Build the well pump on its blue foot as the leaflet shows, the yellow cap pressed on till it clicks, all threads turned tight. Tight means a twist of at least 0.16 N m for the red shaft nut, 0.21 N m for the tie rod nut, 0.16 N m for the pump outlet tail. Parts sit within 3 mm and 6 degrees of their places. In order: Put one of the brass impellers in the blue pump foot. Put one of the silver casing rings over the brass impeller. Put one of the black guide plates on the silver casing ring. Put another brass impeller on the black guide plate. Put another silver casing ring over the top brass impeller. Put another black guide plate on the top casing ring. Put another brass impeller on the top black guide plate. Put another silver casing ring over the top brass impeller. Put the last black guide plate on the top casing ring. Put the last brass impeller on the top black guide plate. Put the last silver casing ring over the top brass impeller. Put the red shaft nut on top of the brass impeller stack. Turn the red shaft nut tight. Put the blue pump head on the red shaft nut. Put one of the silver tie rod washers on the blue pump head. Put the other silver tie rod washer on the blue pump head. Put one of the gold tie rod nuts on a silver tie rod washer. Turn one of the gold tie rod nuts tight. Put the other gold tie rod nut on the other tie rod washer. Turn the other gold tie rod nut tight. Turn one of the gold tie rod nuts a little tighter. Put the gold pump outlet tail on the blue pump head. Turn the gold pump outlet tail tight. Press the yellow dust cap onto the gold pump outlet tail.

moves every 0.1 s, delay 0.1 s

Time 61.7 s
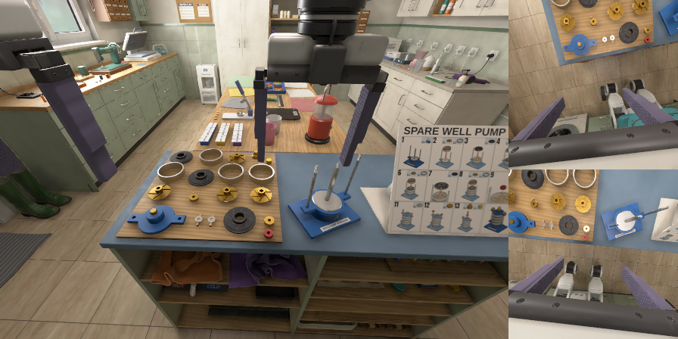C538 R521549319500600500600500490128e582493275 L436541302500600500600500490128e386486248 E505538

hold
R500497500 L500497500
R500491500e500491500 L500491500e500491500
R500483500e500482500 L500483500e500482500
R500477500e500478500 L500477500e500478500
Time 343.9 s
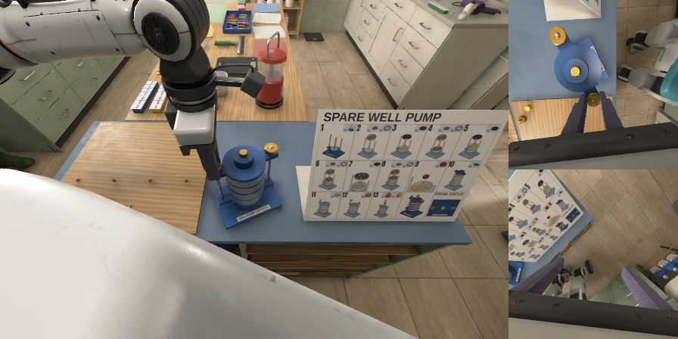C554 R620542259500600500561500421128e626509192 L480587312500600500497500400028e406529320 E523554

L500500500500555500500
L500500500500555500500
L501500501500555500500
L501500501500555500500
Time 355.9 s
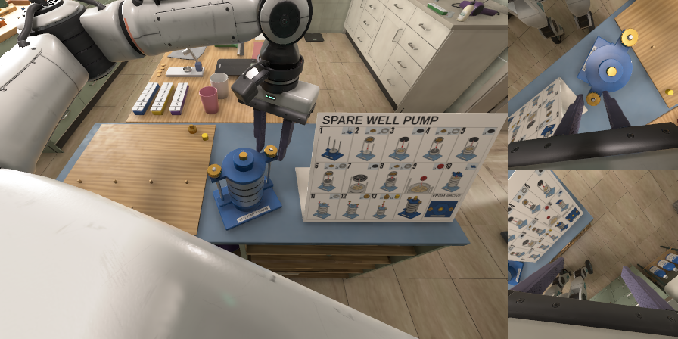C554 R620545259500600500561500421128e626510192 L511588325500600500409500541043e436532329 E523554

L500500500500448500500e500497500
L501499500500448500500
L500500500500448500500
L500501500500448500500e499497500
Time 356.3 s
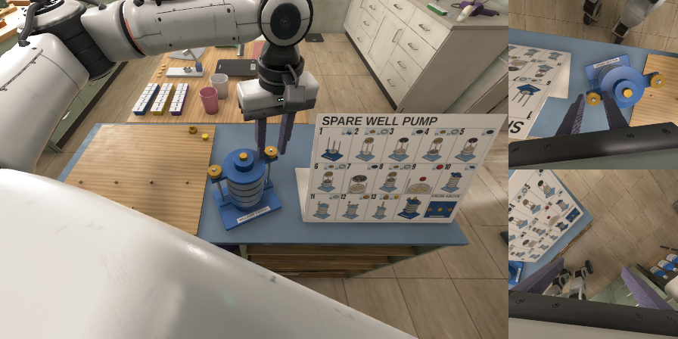C554 R620545259500600500561500421128e626510191 L511589325500600500407500465039e437531329 E523554

L500500500500448500500
L500499500500448500500
L500500500500448500500
L500500500500448499500e499496500
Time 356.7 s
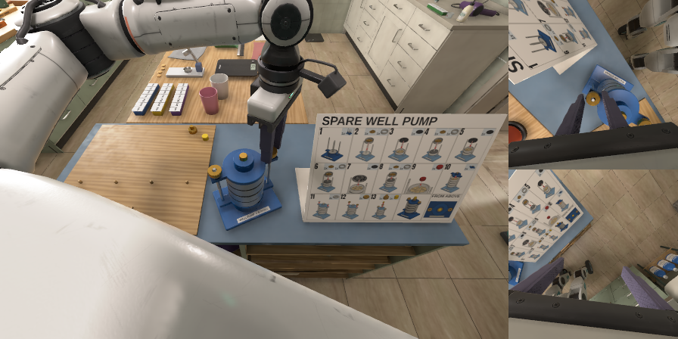C554 R620545259500600500561500421128e626510191 L511589325500600500460500409039e437531329 E523554

L500500499500452499481
L500500500500471500500
L500500500499494500500
L500500500500520500500
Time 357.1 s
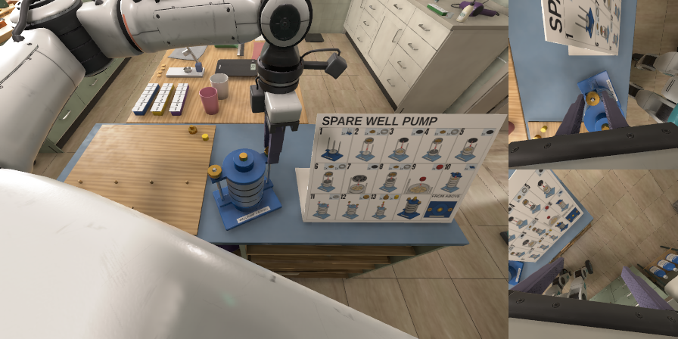C554 R620545259500600500561500421128e626510191 L511589325500600501513500401036e436530329 E523554

L500500499500540500500
L500500499500548500500
L500500499500550500500e501500500
L500500499500550501500
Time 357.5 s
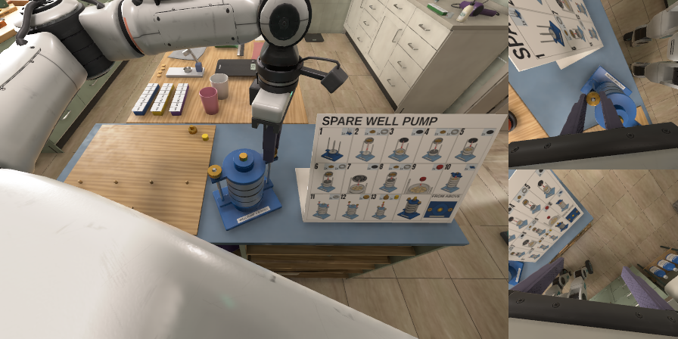C554 R620545259500600500561500421128e626510191 L511589325501600500457500410028e436531329 E523554

L500500499500550500500
L500500499500550500500
L500500499500550500500
L500500500500550500490e500499500
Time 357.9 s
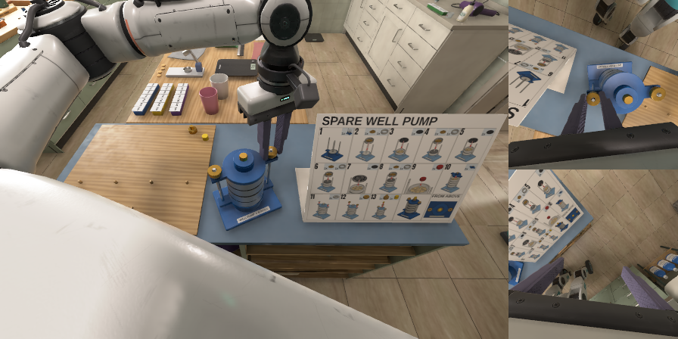C554 R620545259500600500561500421128e626510191 L511589325500600500407500463027e436532329 E523554

L500500500500551500500
L500500500500551500500
L500500500500549500500
L500500500500542500500
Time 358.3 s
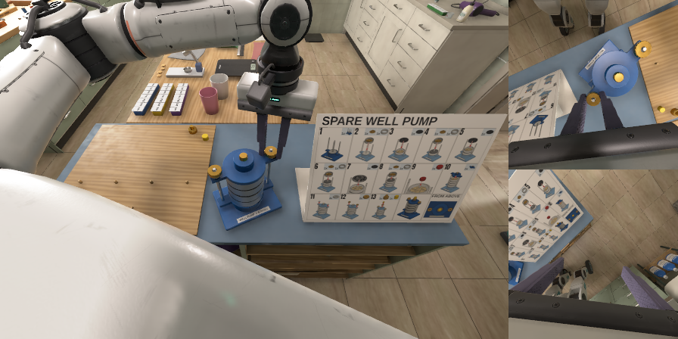C554 R620545259500600500561500421128e626510191 L511589325500600500406500535030e436532329 E523554

L501500500500532500490
L501500500500523500500
L501500500500517500500
L501500499500509500500
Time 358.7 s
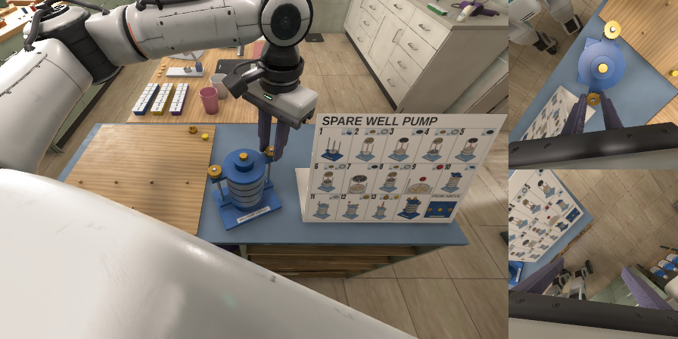C554 R620545259500600500561500421128e626510191 L511589325500600500430500572029e437533329 E523554

L501500499500503499500
L501500499500500499490
hold
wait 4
L501500499500513500500e499496500
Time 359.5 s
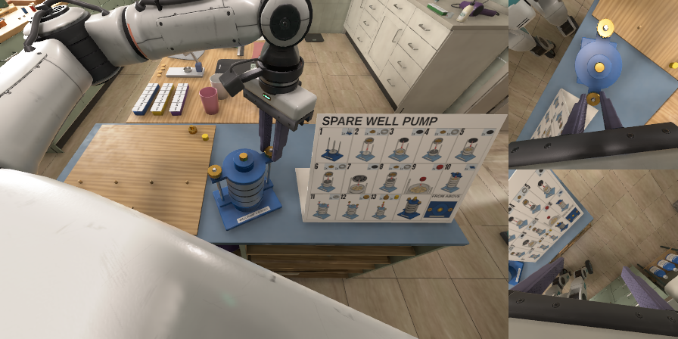C554 R620545259500600500561500421128e626510191 L511589325500600501435500576027e437533329 E523554

L501500499500526500500
L501500499500520500500
hold
L501500499499503500500
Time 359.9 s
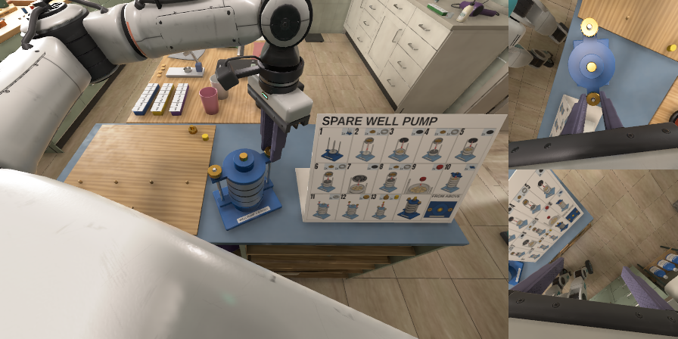C554 R620545259500600500561500421128e626510191 L511589325500600501453499588028e437532329 E523554

hold
hold
L500500499500501499516
hold
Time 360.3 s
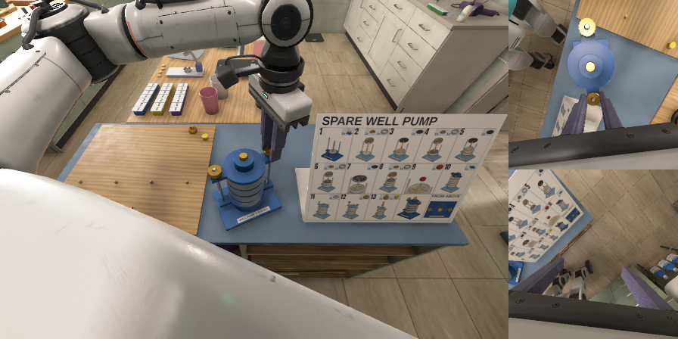C554 R620545259500600500561500421128e626510191 L511589325500600500455499589028e437533329 E523554

hold
hold
hold
hold
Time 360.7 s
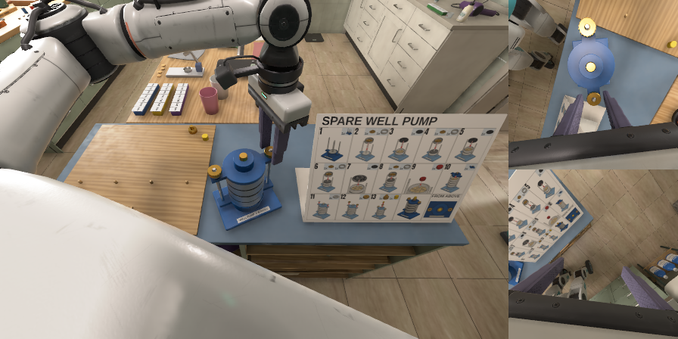C554 R620545259500600500561500421128e626510191 L511589325501600500456500590044e436533329 E523554

L500499501
L500493500
L500486500
L500478501
L498475503499500500500
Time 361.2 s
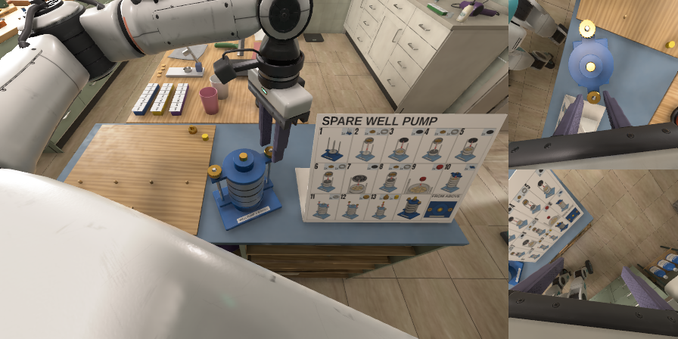C554 R620545259500600500561500421128e626510191 L511586325501600500456500590044e436531329 E523554

L490484510499496500500
L481498518500492500504
L472509526500487500500
L466515532500483500500
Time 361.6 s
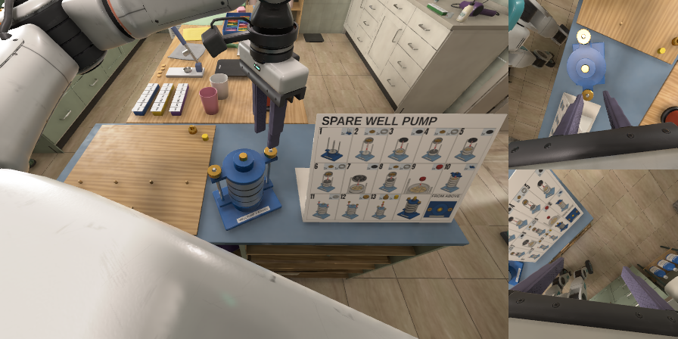C554 R620545259500600500561500421128e626510191 L507580330501600500450501587044e433529329 E523554

L464518535500482500500e468507493
L464520536500482501500e472505492
L464521535500482501500
L465522534500481500500
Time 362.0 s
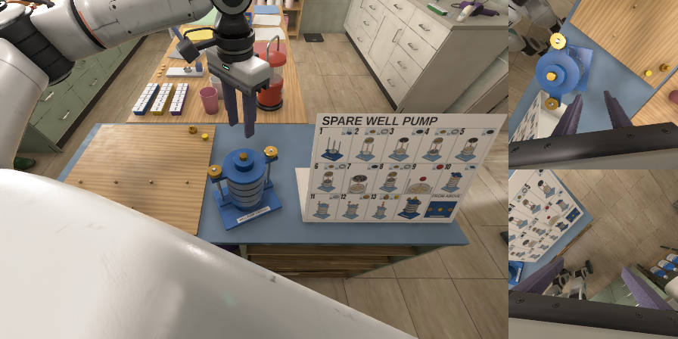C554 R620545259500600500561500421128e626510192 L492587344501600499429501571048e420532326 E523554

L465524534501481500500
L465526533501482500500
L466526533500482500500
L467526533500481500500
